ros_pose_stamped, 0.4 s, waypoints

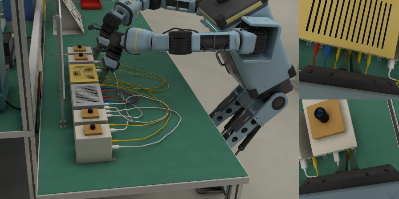R 702 -216 50, 41 0 -91, -1 -100 0, 8. L 702 77 50, 41 2 -91, 1 -100 -2, 8. Base. Camera 873 1877 868, -20 -87 -45, -98 20 5
right_pose: {position: {x: 0.7019, y: -0.2164, z: 0.0500}, orientation: {x: -0.977, y: 0.005, z: -0.211, w: 0.001}}
right_gripper: {position: 0.0081}
left_pose: {position: {x: 0.7018, y: 0.0769, z: 0.0501}, orientation: {x: -0.977, y: -0.003, z: -0.211, w: 0.010}}
left_gripper: {position: 0.0081}
base: {forward: 0.0000, left: 0.0000, turn_left: 0.000}

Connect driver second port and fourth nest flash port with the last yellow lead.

right_pose: {position: {x: 0.7000, y: -0.2160, z: 0.0500}, orientation: {x: -0.977, y: 0.005, z: -0.211, w: 0.001}}
right_gripper: {position: 0.0231}
left_pose: {position: {x: 0.6998, y: 0.0773, z: 0.0501}, orientation: {x: -0.977, y: -0.003, z: -0.211, w: 0.010}}
left_gripper: {position: 0.0231}
base: {forward: 0.0006, left: -0.0004, turn_left: 0.000}
